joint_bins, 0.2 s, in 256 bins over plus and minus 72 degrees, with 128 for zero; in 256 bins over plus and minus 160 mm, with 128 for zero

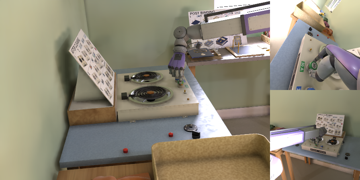R joints 13 79 162 37 -80 -95, 679 -28 93, 0 0 -100, 25 97 0, 8, tips 14 25 122, 16 63 122, 7 33 70, -8 28 64, -17 31 56. Torso joints 692. Base. Camera 732 1395 662, 11 -91 -39, -99 -9 -8

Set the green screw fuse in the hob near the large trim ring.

126 126 93 122 157 168 0 129 129 128 128 128 128 128 128 128 128 128 128 128 128 128 128 128 128 128
